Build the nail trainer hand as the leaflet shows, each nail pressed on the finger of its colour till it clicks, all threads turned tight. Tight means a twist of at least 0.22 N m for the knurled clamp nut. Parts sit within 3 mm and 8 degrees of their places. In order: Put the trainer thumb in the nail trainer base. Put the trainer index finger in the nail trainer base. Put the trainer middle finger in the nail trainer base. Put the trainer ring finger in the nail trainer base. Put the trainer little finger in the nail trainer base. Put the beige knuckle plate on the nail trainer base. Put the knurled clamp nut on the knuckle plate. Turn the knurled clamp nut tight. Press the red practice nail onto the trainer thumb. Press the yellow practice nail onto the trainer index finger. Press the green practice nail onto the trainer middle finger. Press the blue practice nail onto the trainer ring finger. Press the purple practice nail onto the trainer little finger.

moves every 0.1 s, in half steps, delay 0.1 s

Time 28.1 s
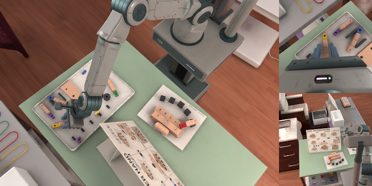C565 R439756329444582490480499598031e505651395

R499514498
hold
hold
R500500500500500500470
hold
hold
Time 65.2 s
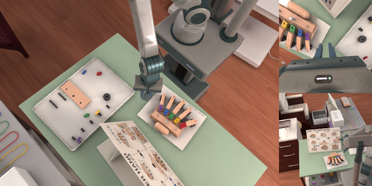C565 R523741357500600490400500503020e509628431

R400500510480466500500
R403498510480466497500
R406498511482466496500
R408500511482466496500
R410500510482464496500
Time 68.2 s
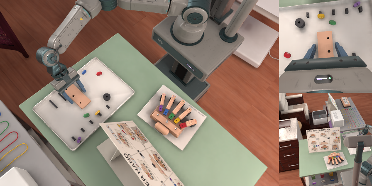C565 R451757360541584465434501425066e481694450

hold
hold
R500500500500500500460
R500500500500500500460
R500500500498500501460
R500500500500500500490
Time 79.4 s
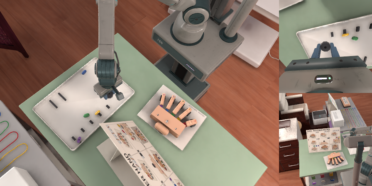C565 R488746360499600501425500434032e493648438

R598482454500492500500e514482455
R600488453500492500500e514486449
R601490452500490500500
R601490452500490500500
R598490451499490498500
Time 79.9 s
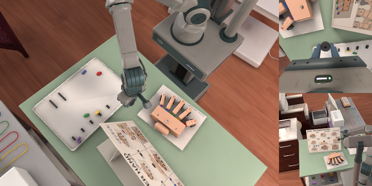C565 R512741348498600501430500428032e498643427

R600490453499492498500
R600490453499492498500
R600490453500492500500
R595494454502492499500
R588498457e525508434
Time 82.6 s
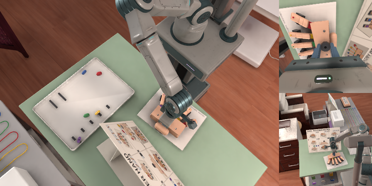C565 R548746331499600501438500421032e508645396

R499500498500584500500
R499500498500606500500
R499500498498608501500
R499500498498608501500e532470493
R499500498498610501500
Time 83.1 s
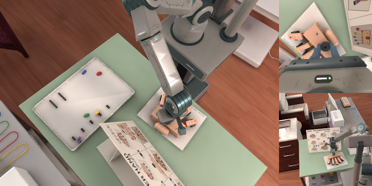C565 R548746331499600502404500473032e514639395

R499500498498610501500
R498500497498608501500
R498500497498608501500
R498500497500608503500
R498500497500608503500
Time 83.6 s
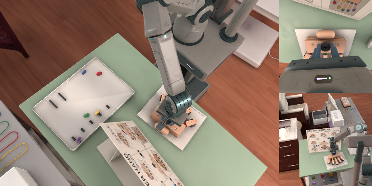C565 R549746332500600502421499561032e523632394

R498500497500608503500
R498500497500608503500
R498500497500608503500
R498500497500608503500
R498500497500610503500
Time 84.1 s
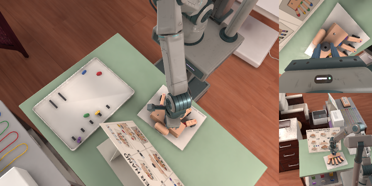C565 R549746332500600502502499600032e533626391

R498500497498610501500
R498500497498602501500
R498500497498566501500
R498500497500528503500
hold
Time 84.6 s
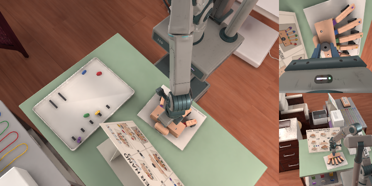C565 R549746332500600502576499566032e542622389

hold
R498500497498500501510
hold
hold
hold
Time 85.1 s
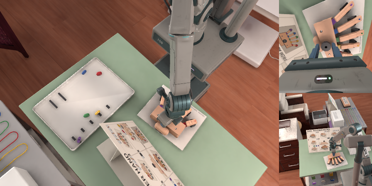C565 R548746331499600501577500563042e543622389

hold
hold
R500500500500454500500
R500500500502410499500
R498500501503384500500e450520513
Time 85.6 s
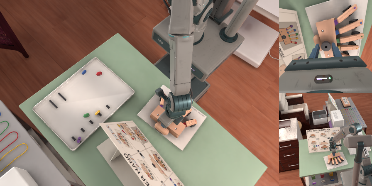C565 R549746331499600501564500577042e542622389

R498500501500384500500
R501500502500384500500
R501500502500384500500
R500500500502382499500
R500500500502382499500
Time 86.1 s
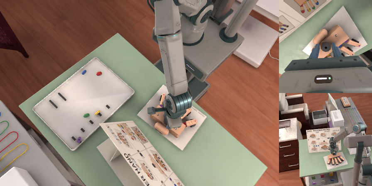C565 R548746331499600501469499595042e530627392

R498500501500384500500
R501502502500384500500
R501500502500384500500
R500500500502382499500
R500500500502382499500
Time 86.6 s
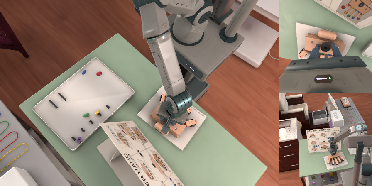C565 R548746331499600501403499524042e520634394

R500502500502384499500
R500502500500384500500
R500500500499384498500
R501500502502382499500e463540508
R500500503502382499500
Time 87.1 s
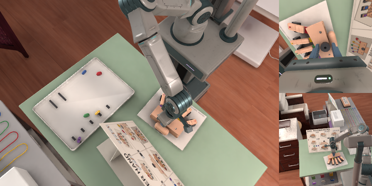C565 R548746331499600501428500431042e511643396

R500502500502384499500
R500500500499384498500
R500500500499384498500
R498500501502382499500e475538504
R501500502502382499500
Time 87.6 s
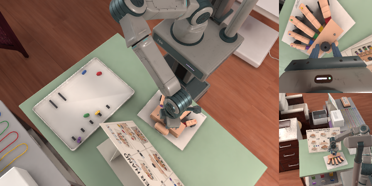C565 R548746331499600501520501402042e503652397

R502502499500382500500
R501500502500384500500e483534500
R500500500500384500500
R500502500502384499500
R500500500502390499500
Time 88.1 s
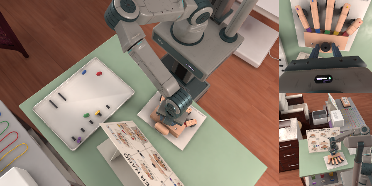C565 R548746331499600501594501465042e498661398

R501500502500428500500
R500500500500468500500
R500500500500494500500
hold
hold
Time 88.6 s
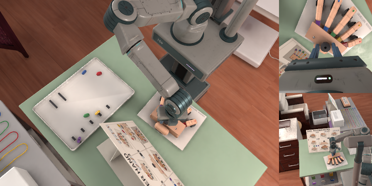C565 R548746331499600501600501507042e497664398

R500500500500500500460
R500500500500500500460
R500500500500500500462
hold
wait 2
R500500500500546500500e501496502
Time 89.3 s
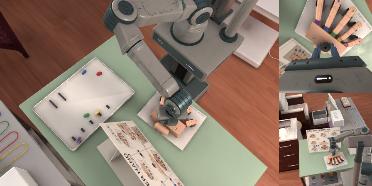C565 R548746331499600501600501507032e497664398

R500500500500592500500
R500500500498616501500e512474499
R500500500500618503500
R500500500500618503500
R500500500500618503500e519464498
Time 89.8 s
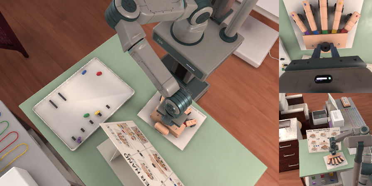C565 R548746331499600501574501433032e499660397

R500500500501618502500
R500500500501618502500
R500500500500620503500e524464495
R500500500501620502500
R499500498501618502500
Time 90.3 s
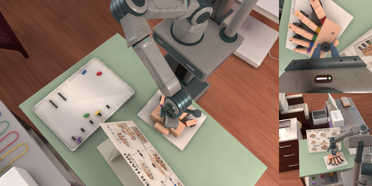C565 R548746331499600501482501402032e504651397

R499500498501618502500
R499500498501618502500
R499498498501618502500e532464493
R499498498501618502500
R499498498501618502500
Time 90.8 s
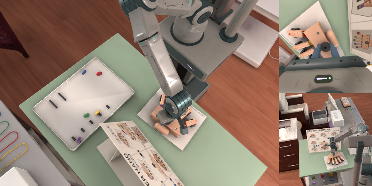C565 R549747331500600501407500463032e511642396

R499498498500618503500
R499498498500618503500e540468493
R499498498500618503500
R499498498500618503500
R499498498500618503500
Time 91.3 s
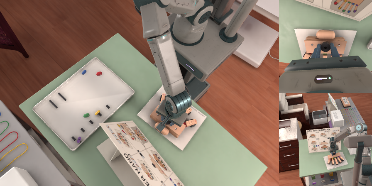C565 R549747331500600501420499560032e520634394

R499498498500618503500
R498498497500618503500
R498498497500618503500
R498498497498618501500
R498498497498618501500
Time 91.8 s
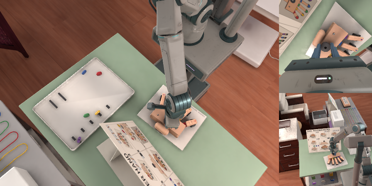C565 R549747332500600501509499600032e532627392

R498498497498618501500
R499498496498612501500
R499498496498574501500
hold
hold
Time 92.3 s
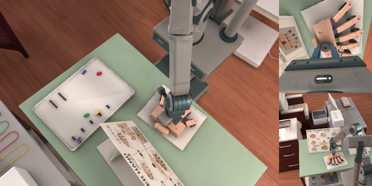C565 R549747332500600502580499560032e542623389

hold
R496498495498500501510
hold
R498498497
R501500502501498502500
hold
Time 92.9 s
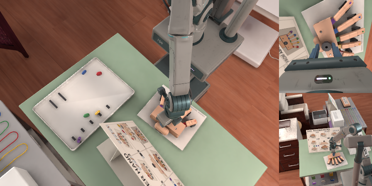C565 R548747331499600501581500559042e542623390

hold
hold
R501500502500454500500
R501500502502410499500
R498500501502386499500
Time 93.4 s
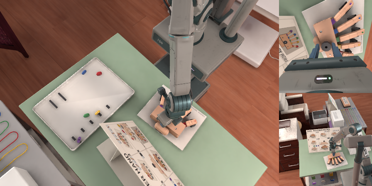C565 R549747331499600501574500567042e542623390

R497500500500384500500
R500500500500382500500
R501500502500382500500
R501500502502384499500e447528509
R500500500502384499500
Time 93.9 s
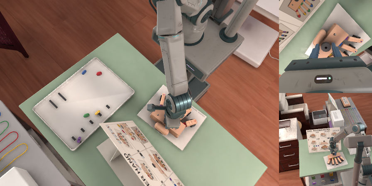C565 R548747331499600501484499599042e531627392

R500500500502384499500
R500502500500384500500
R501502502500384500500
R500500500500382500500
R500500500502382499500
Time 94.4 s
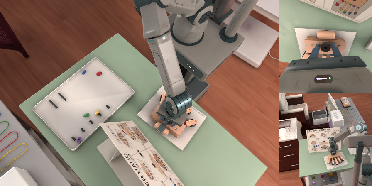C565 R548747331499600501408498539042e519635394

R500500500502384499500
R501502502502384499500
R500500500500384497500
R501500502500382497500e463542508
R498500501500382500500
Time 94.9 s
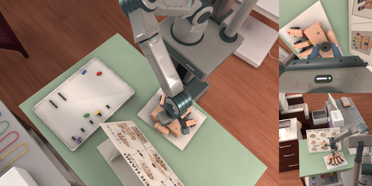C565 R549747331499600502418500443042e510643396

R500502503500382500500
R500500500500384500500
R500500500502384499500e472540503
R500500500502384499500
R501502502502384499500
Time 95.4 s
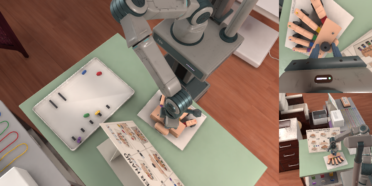C565 R548746331498600501505501400042e503652397

R501500502502382499500
R501500502500382497500e482536503
R500500500499382498500
R500502500500384500500
R500500500500390500500e487530500
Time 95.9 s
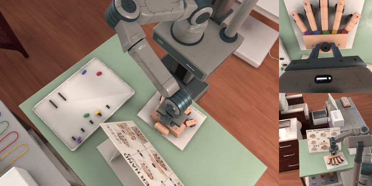C565 R548747331499600501587501451042e498661398

R500500500502428499500
R498500501500470500500
hold
R503500500500500500500
hold
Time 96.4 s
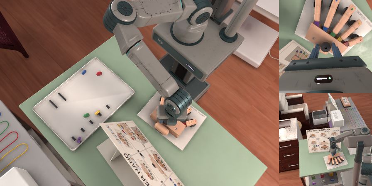C565 R548747331499600501600501501042e496665398

hold
R500500500500500500460
R500500500500500500460
R500500500500500500460
R500500500
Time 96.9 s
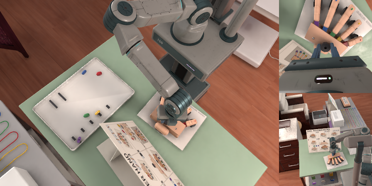C565 R548747331499600501600501501032e496665398

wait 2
R500500500500544500500
R500500500500590500500
R500500500500614503500e513472498
R500500500500616503500
R499500498500616503500
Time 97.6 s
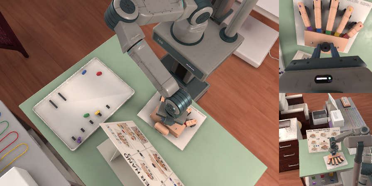C565 R548747331499600501589501455032e498661398

R499500498500616503500e518466497
R497500500501616502500
R497500500501616502500
R497500500501616502500
R497500500501616502500e525466494
